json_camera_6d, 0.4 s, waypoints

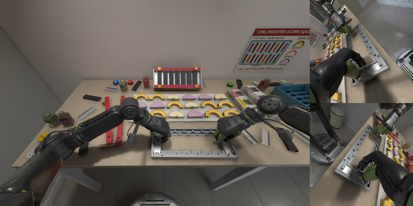R 311 169 511, 7 74 67, -100 7 3, 7, tips 15 35 124, 23 57 125, 6 57 125, -10 42 57, -22 42 51. L 25 168 515, 4 72 69, -100 3 3, 7, tips 15 -35 124, 25 -57 125, 7 -57 125, -10 -43 56, -22 -41 51. Base. Head 0 44. Camera 514, 0 -72 -70
{"right": {"position": [0.311, 0.169, 0.511], "rotation": [0.024, 0.672, -0.740, -0.997, 0.070, 0.031], "gripper": 0.007, "thumb": [0.015, 0.035, 0.124], "index": [0.023, 0.057, 0.125], "middle": [0.006, 0.057, 0.125], "ring": [-0.010, 0.042, 0.057], "little": [-0.022, 0.042, 0.051]}, "left": {"position": [0.025, 0.168, 0.515], "rotation": [-0.005, 0.692, -0.722, -0.999, 0.027, 0.032], "gripper": 0.007, "thumb": [0.015, -0.035, 0.124], "index": [0.025, -0.057, 0.125], "middle": [0.007, -0.057, 0.125], "ring": [-0.010, -0.043, 0.056], "little": [-0.022, -0.041, 0.051]}, "base": [0.000, 0.000, 0.000], "head": [-0.001, 0.768]}

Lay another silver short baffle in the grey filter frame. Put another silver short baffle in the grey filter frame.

{"right": {"position": [0.380, 0.132, 0.490], "rotation": [-0.158, 0.668, -0.728, -0.986, -0.065, 0.155], "gripper": 0.041, "thumb": [0.015, 0.018, 0.124], "index": [0.023, 0.074, 0.125], "middle": [0.006, 0.074, 0.125], "ring": [-0.010, 0.041, 0.064], "little": [-0.021, 0.039, 0.058]}, "left": {"position": [-0.032, 0.120, 0.503], "rotation": [0.333, 0.652, -0.681, -0.942, 0.254, -0.218], "gripper": 0.042, "thumb": [0.014, -0.019, 0.124], "index": [0.024, -0.075, 0.125], "middle": [0.007, -0.076, 0.125], "ring": [-0.010, -0.039, 0.063], "little": [-0.022, -0.039, 0.055]}, "base": [0.000, 0.000, 0.000], "head": [0.000, 0.767]}
